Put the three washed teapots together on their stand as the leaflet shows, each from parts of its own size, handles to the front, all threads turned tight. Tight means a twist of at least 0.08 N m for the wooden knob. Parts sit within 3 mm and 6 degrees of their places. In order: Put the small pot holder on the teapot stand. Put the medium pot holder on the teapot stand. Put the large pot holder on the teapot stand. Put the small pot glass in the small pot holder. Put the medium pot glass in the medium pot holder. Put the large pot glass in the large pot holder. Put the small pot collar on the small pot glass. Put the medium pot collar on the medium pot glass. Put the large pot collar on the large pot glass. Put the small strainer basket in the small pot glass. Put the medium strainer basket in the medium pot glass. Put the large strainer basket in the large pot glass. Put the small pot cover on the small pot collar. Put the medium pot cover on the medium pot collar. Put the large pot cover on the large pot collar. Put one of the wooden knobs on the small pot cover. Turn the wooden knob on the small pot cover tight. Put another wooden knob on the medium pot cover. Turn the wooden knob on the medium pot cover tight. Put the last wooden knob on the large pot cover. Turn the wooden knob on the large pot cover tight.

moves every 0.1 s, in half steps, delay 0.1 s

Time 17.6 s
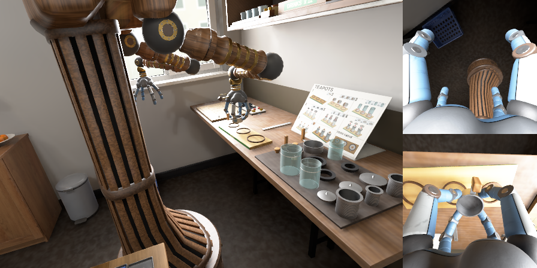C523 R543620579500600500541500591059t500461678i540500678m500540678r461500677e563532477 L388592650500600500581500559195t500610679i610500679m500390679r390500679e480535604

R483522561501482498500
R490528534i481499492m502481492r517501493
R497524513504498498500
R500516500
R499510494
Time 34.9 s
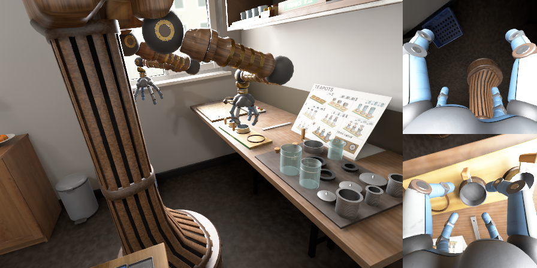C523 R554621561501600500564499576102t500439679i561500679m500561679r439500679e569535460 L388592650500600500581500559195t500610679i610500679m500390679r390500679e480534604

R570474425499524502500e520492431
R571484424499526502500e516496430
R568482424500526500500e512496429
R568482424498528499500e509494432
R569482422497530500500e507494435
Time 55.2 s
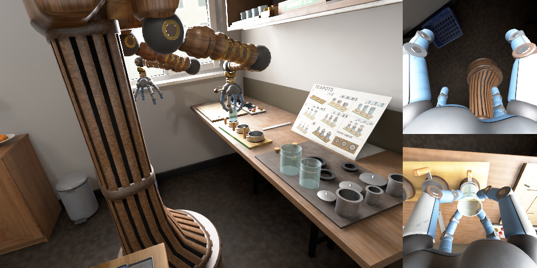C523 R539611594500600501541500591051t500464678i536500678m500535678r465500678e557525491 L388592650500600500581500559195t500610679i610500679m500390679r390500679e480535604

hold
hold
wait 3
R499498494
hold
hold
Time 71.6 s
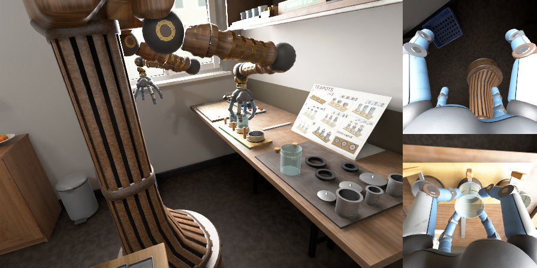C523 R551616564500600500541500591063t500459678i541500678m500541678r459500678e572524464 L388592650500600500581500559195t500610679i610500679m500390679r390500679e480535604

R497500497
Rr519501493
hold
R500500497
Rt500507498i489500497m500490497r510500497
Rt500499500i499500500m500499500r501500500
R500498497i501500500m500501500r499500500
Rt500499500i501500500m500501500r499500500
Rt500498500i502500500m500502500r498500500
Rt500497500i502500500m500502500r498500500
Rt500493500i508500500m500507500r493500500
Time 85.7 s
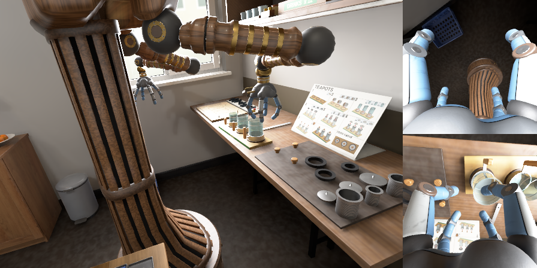C523 R573602520499600500541500591078t500452679i548500679m500549679r451500678e580514419 L388592650500600500581500559195t500610679i610500679m500390679r390500679e480535604

R563512420t500501500i497500500m500498500r502500500e489498431
R563514420t500507498i490500497m500490498r510500498e487498434
R563516420t500501499i501500500m500499500r501500500e486498439
R563516420t500498501r498500501e485498446
R563516420e484500448
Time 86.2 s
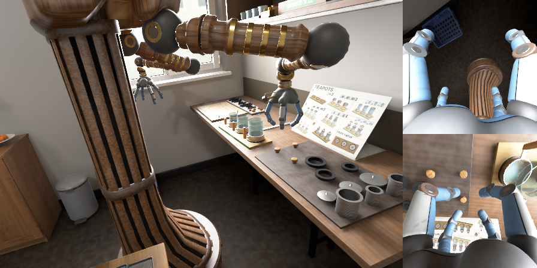C523 R591606497499600500541500591071t500455678i544500678m500545678r456500678e577513398 L388592650500600500581500559195t500610679i610500679m500390679r390500679e480535604

R562516422e483502452
R562518422e483502458
R562518422e483500460
R561516420e486502467
R561516420e486504470
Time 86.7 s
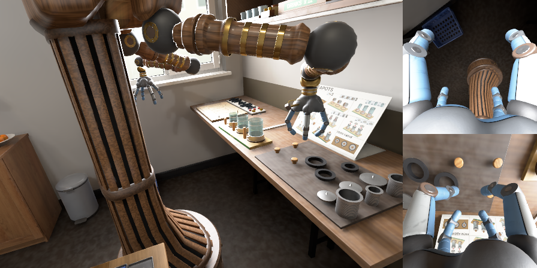C523 R609612475499600500541500591076t500452679i548500679m500548678r453500679e571513383 L389592650500600500581500559195t500610679i610500679m500390679r390500679e480534604

R562518422e488506477
R562520422e488506480
R561520423e488508483
R560524425e492514491
R558528426e494518498
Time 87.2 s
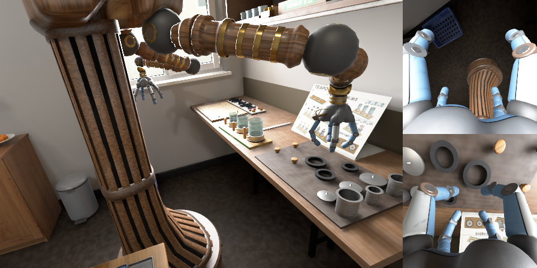C523 R627618454499600501541500591076t500452679i548500679m500548678r453500679e567514375 L389592649500600500581500559195t500610679i610500679m500390679r390500679e480535604

R550536433e496520502
R540544445500502497500e500526510
R525540466e503526515
R509532489e503520515
R499522502
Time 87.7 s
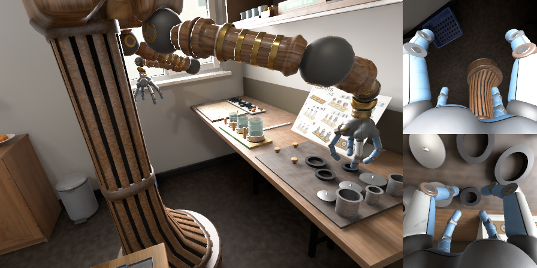C523 R639629439499600501542500591076t500452679i548500679m500548678r453500679e565520375 L389591649500600500581500559195t500610679i610500679m500390679r390500679e480534604

R496510502
R497502500
R497500500
hold
hold
hold
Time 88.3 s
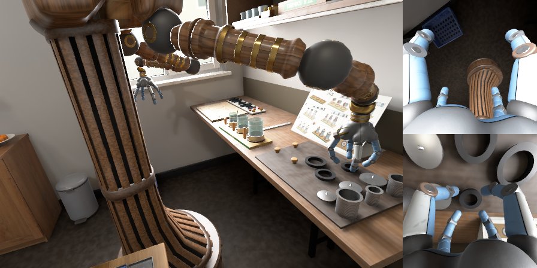C523 R639631440499600500542500591076t500452679i548500679m500548678r453500679e565522376 L389591649500600500581500559195t500610679i610500679m500390679r390500679e480535604

hold
hold
R496498502
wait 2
R499506502
R499516502
R497518500
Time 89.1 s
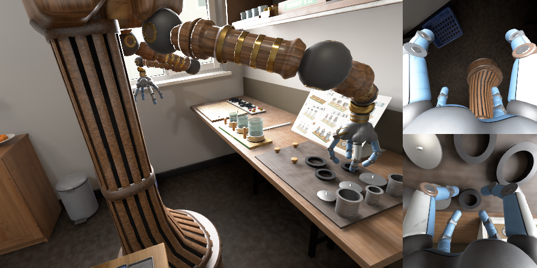C523 R638632440500600500542500591076t500452679i548500679m500548678r453500679e565523376 L389591649500600500581500559195t500610679i610500679m500390679r390500679e480535604

R497514500
R499508502
R499506502t500504499i498500500m500498500r503500500
R497504500t500509499i492500500m500493500r509500500
Rt500512500i489500500m500489500r512500500
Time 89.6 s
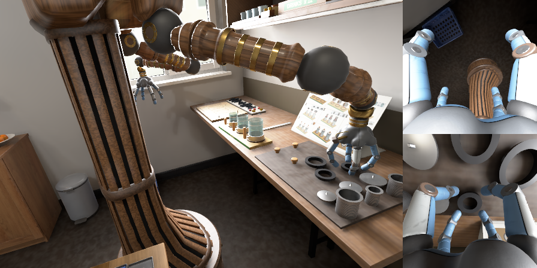C523 R639636440499600500542500591075t500453679i548500679m500547678r453500679e565525377 L389591649500600500581500559195t500610679i610500679m500390679r390500679e480535604

R498500499t500510500i488500500m500489500r510500500
Rt500504500i495500500m500496500
Ri497500498m500497498r504500498
Rt500506497i491500496m500491496r510500495
Rt500510495i485500494m500485494r515500493
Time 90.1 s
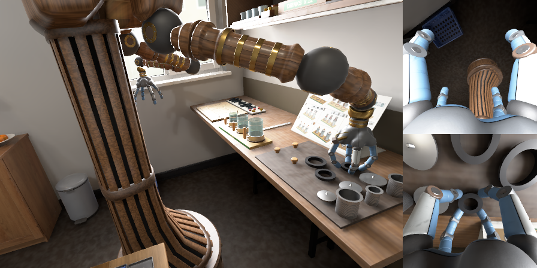C523 R638637440500600500542500591058t500462679i540500679m500540679r462500680e565525377 L389592649500600500581500559195t500610679i610500679m500390679r390500679e480535604

Ri485500494
R496492502
R492468506498500499500
R488442518e508464494
R471434544e511460499
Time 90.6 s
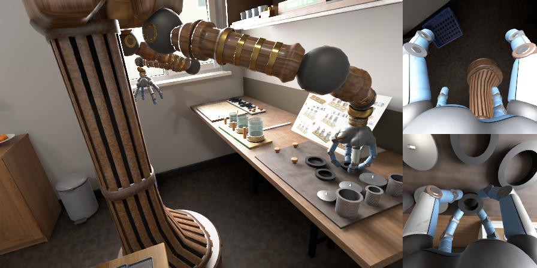C523 R638634441500600500542500591056t500464678i539500678m500539678r463500678e565524376 L389591649500600500581500559195t500610679i610500679m500390679r390500679e480535604

R454440565e512470507
R448450579e516480521
R445460585e517484527
R443466588e519490534
R441472587e519496539
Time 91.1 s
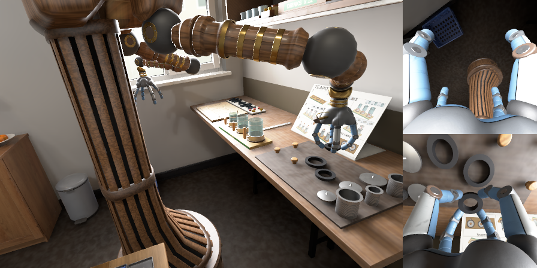C523 R627619459501600500542500591056t500464678i539500678m500539678r463500678e568515378 L389591649500600500581500559195t500610679i610500679m500390679r390500679e480534604

R440474588e521498546
R442476589e522500552
R443478588e521502553
R441478587e521500559
R440478588e520500563
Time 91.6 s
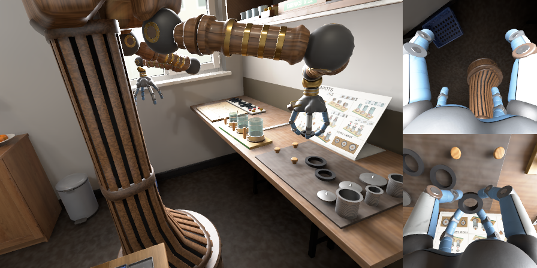C523 R611613483500600499542500591056t500464678i539500678m500539678r463500678e574514390 L389592650500600500581500559195t500610679i610500679m500390679r390500679e480535604

R442478589e519502568
R441478587e518502572
R441478587e515502572
R443478588e513502578
R441478587e511502581
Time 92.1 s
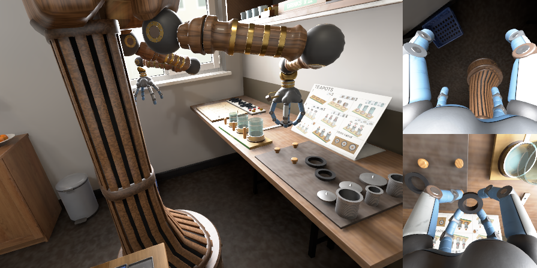C523 R595607508500600499542501591056t500464678i539500678m500539678r463500678e579514408 L389592650500600500581500559195t500610679i610500679m500390679r390500679e480535604

R441478587e508500582
R441478587e505498585
R441478587e501500587
R443478585e497500588
R443478585e493498590
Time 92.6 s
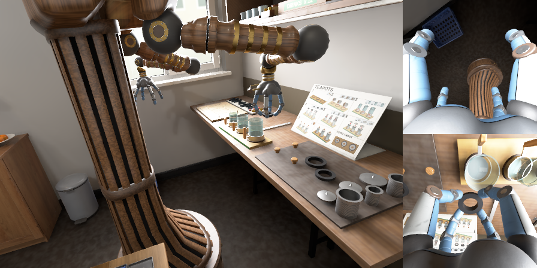C523 R578601533500600499542501591056t500464678i539500678m500539678r463500678e581513431 L388592650500600500581500559195t500610679i610500679m500390679r390500679e480535604

R441478587503498500500e489498592
R441478587e485498594
R443478585e481494596
R443480585
R443482585
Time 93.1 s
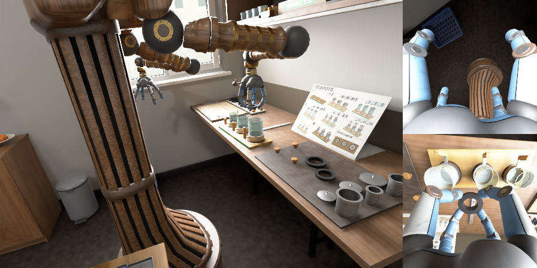C523 R562595558500600499541501591056t500464678i539500678m500539678r463500678e577511456 L388592650500600500581500559195t500610679i610500679m500390679r390500679e480535604

R443488585e464500597
R441496587501500498500e458498598
R443510585e451508597
R445526579e448518584
R456550562e451526569
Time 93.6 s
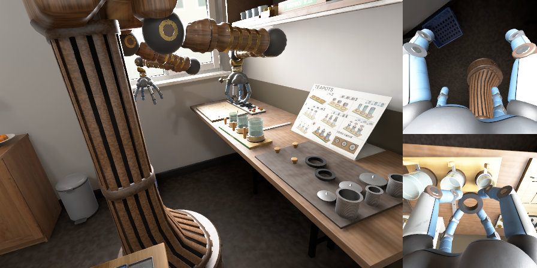C523 R546594583500600499541501591056t500464678i539500678m500539678r463500678e567511482 L388592650500600500581500559195t500610679i610500679m500390679r390500679e480535604

R471566541
R488558518
R496542502m501485494r514501494
R498526496
R501514496
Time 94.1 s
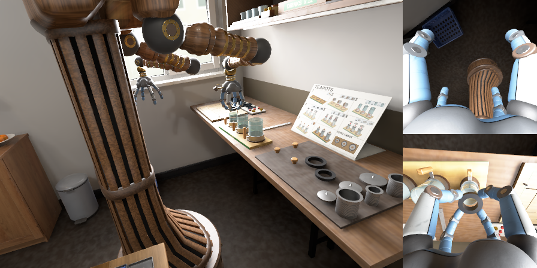C523 R539608594500600499541501591056t500464678i539500678m500539678r463500678e557519493 L389592650500600500581500559195t500610679i610500679m500390679r390500679e480535604

R501506496
hold
R500500497
hold
hold
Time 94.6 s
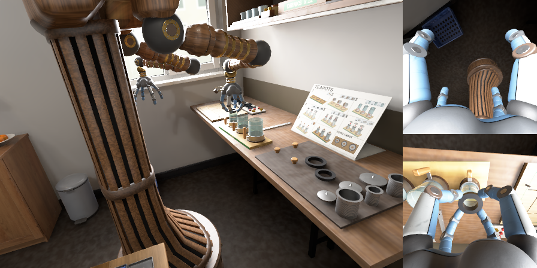C523 R540611594500600500541500591056t500464678i539500678m500539678r463500678e557520493 L388592650500600500581500559195t500610679i610500679m500390679r390500679e480535604

hold
hold
hold
R499498494
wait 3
R500500497
R499504494
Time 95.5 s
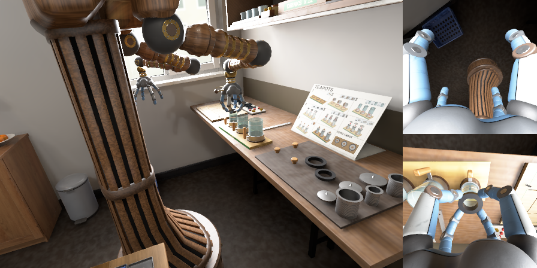C523 R540611594500600500541500591056t500464678i539500678m500539678r463500678e558520492 L388592650500600500581500559195t500610679i610500679m500390679r390500679e480535604

R499506494
R501508496
R500508497
R500508497m500485494r513500495
R500506497
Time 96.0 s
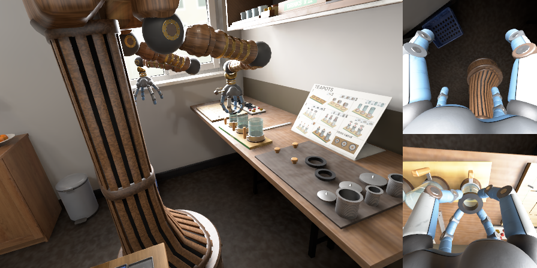C523 R540613593500600500541500591056t500464678i539500678m500539678r463500678e557522492 L388592650500600500581500559195t500610679i610500679m500390679r390500679e480535604

R500506497
R498504499
hold
hold
R500500497499500502500t500507497i489500496m500489496r510500496
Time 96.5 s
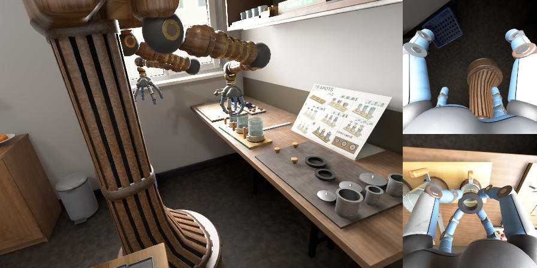C523 R540615593500600500541500591056t500463678i538500678m500539678r463500678e557522492 L388592650500600500581500559195t500610679i610500679m500390679r390500679e480535604

R500498497t500502499i496500499m500496499r504500499
Rt500499500i501500500m500501500r499500500
Rt500499500i501500500
Rt500499500i502500500m500502500r498500500
Rt500498500i502500500m500502500r498500500
Rt500494500i506500500m500506500r493500500
Rt500492500i506500500m500507500r492500500
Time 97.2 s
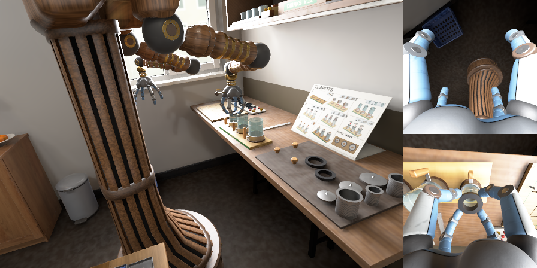C523 R540615593500600499541501591062t500460679i542500679m500542678r460500679e557523493 L388592650500600500581500559195t500610679i610500679m500390679r390500679e480535604

Rm500505500
hold
R499480494t500495500i505500500m500504500r495500500e503488500
R501452493t500493500i507500500m500506500r494500500e510472498
R508434478501502498500e522468482
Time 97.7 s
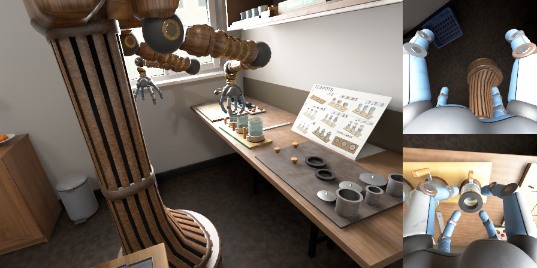C523 R540612593500600499541501591080t500450679i549500679m500549678r450500679e557521492 L388592650500600500581500559195t500610679i610500679m500390679r390500679e480535604

R519432448e539470457
R531444425500502500500e549476431
R538464410499504502500e548486420
R540482401499504502500e544496412
R542494399499504502500e538502410
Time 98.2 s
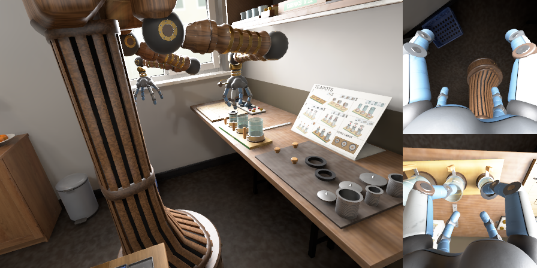C523 R547598576501600501544499590088t500446679i554500679m500553678r447500679e569514477 L389592650500600500581500559195t500610679i610500679m500390679r390500679e480535604

R540500401499504502500e532504407
R540504401499504502500e528502406
R540508398499504502500e522506407
R540510398499506502500e517506407
R540510401e512502406
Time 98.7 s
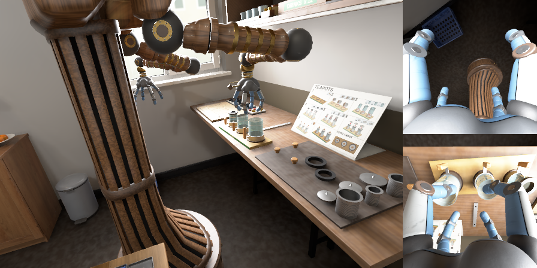C523 R559599548500600501547499588088t500446679i554500679m500553678r447500679e578514449 L388592650500600500581500559195t500610679i610500679m500390679r390500679e480535604

R540510401497504500500e507502413
R540510401497506500500e503504409
R540508401500506500500e498502408
R540508401500506500500e494498407
R540508401497506500500e490496411
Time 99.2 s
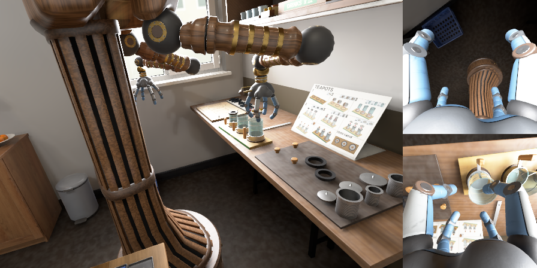C523 R570602521501600501551499586088t500446679i554500679m500553678r447500679e580514421 L388592650500600500581500559195t500610679i610500679m500390679r390500679e480535604

R540510401497504500500e486496413
R539510403500504500500e482496412
R541508404500506500500e479492415
R540508401499506502500
R539508403499506502500
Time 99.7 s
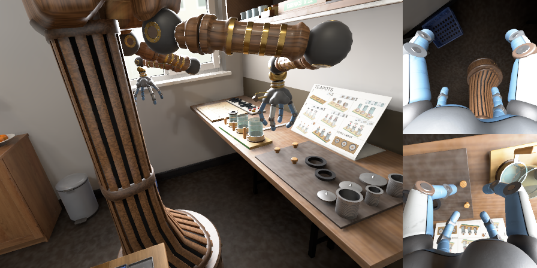C523 R582604494500600501556499583088t500446679i554500679m500553678r447500679e575512394 L389592650500600500581500559195t500610679i610500679m500390679r390500679e480535604

R539508403498506499500
R539510403498504499500e468490429
R539510403498504499500e469486438
R541510404500504500500e466492441
R541510404500504500500e463494441
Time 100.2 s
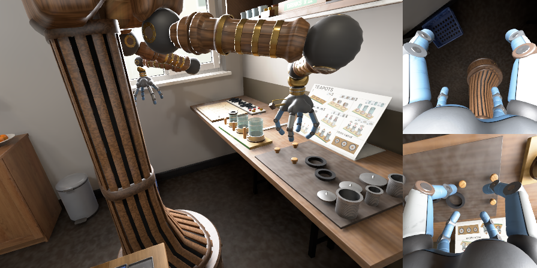C523 R593607467500600501559499581088t500446679i554500679m500553678r447500679e566510371 L389592650500600500581500559195t500610679i610500679m500390679r390500679e480534604

R538516404498506499500e464496447
R537522406e468500458
R536530410500504500500e470508465
R536540413500504500500e470512467
R530554426
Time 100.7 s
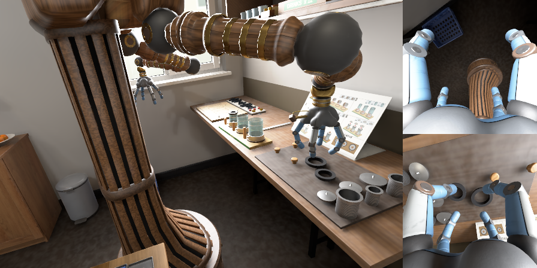C523 R604614441500600501562499578088t500446679i554500679m500553678r447500679e555510356 L389592649500600500581500559195t500610679i610500679m500390679r390500679e480535604

R519566448498502499500
R509562471
R503544490
R498526499
R497514500
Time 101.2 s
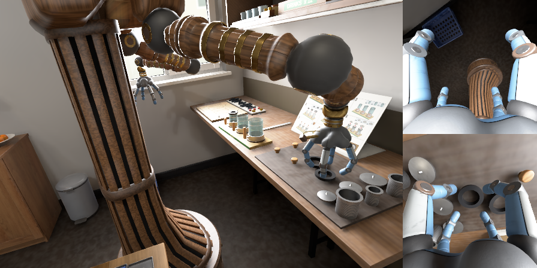C523 R609630430500600501563500577088t500446679i554500679m500553678r447500679e550518353 L389591649500600500581500559195t500610679i610500679m500390679r390500679e480535604

R497506500
hold
hold
R499498502500502500500
hold
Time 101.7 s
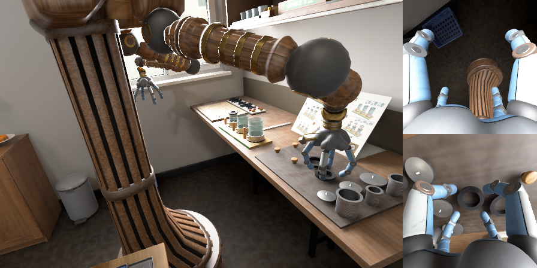C523 R609631430500600500563500577088t500446679i554500679m500553678r447500679e550520354 L389591649500600500581500559195t500610679i610500679m500390679r390500679e480535604

hold
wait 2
R496496502
hold
R499498502
hold
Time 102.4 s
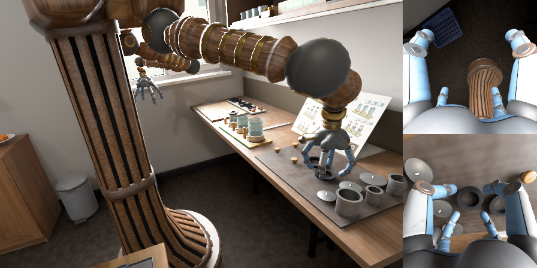C523 R609631431500600500564500577088t500446679i554500679m500553678r447500679e550520354 L389591649500600500581500559195t500610679i610500679m500390679r390500679e480535604

hold
R497508500e506502508
R497518500e508508512
R497518500
R498514499
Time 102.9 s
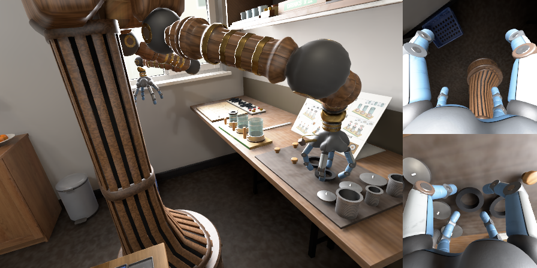C523 R609634431500600500564500577088t500446679i554500679m500553678r447500679e551520355 L389592649500600500581500559195t500610679i610500679m500390679r390500679e480535604

R498510499
R497506500t500502500i498500500m500498500r503500500
R497504500t500508500i492500500m500493500r509500500
R500502500t500511500i488500500m500489500r512500500
R500500500t500511500i489500500m500489500r506500500
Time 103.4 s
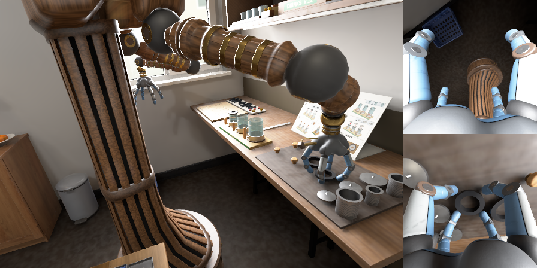C523 R608637431500600500564500577078t500451679i549500679m500549678r452500679e551522355 L389591649500600500581500559195t500610679i610500679m500390679r390500679e480535604

Rt500504500i495500500m500496500r506500500
Ri497500499r504500499
Rt500505498i491500497m500493498r510500497
Rt500509496i486500494m500487495r515500494
Rt500510496i484500494m500485495r516500494
R497494500
R496468505i485500495
R493440512500498500500
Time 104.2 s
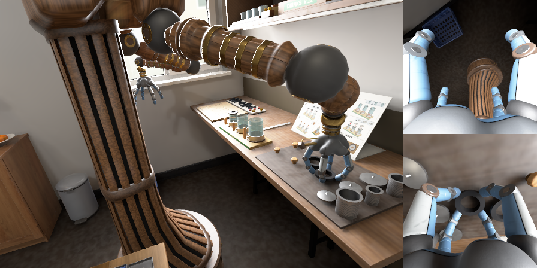C523 R609637431500600500564500577067t500457678i544500678m500544678r457500679e551522355 L389591649500600500581500559195t500610679i610500679m500390679r390500679e480535604

R482428534e518464507
R470428561500496500500e527462517
R465438577
R463452586499496502500
R459462591499494502500
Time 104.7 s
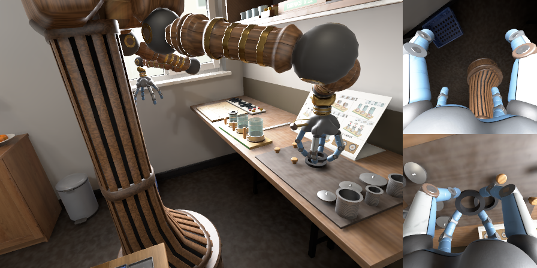C523 R603619443501600500562499578067t500457678i544500678m500544678r457500679e555514357 L389592649500600500581500559195t500610679i610500679m500390679r390500679e480535604

R458468592500494500500e542496558
R456474594500494500500e543496561
R456478594500494500500e542502568
R456480594502494501500e539504572
R458478595502494501500
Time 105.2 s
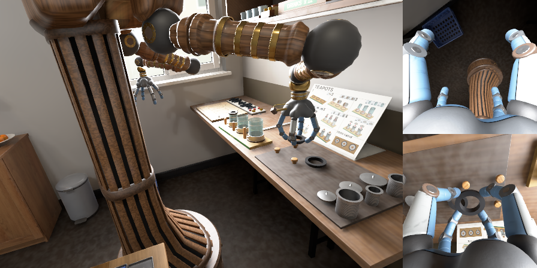C523 R592611469501600499558500582067t500457678i544500678m500544678r457500679e566513372 L389592649500600500581500559195t500610679i610500679m500390679r390500679e480535604

R456480594500494500500
R456480594500494500500
R456480594502494501500e531502588
R456480594502492501500
R458480592
